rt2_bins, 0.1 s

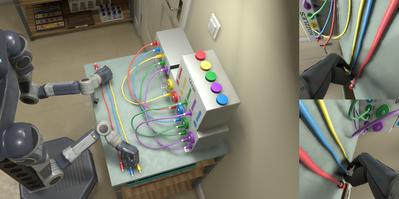R 443 -277 863, -13 -75 -64, 98 -17 0, 6, tips 15 32 124, 15 61 125, 6 44 75, -10 40 66, -22 39 60. L 439 281 862, -3 77 -64, -100 -4 0, 1, tips 15 -36 125, 16 -59 126, 6 -44 75, -10 -40 66, -22 -39 60. Base. Camera 331 -653 2194, 20 46 -87, 95 -30 6

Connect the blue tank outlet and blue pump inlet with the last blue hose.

0 128 128 127 128 128 128 254 128 129 128 128 128 128 128 128 128 128 128 128 128 128 128 128 128 127 128 128 128 255 128 127 128 128 128 128 128 128 128 128 128 128 128 128 128 128 128 128
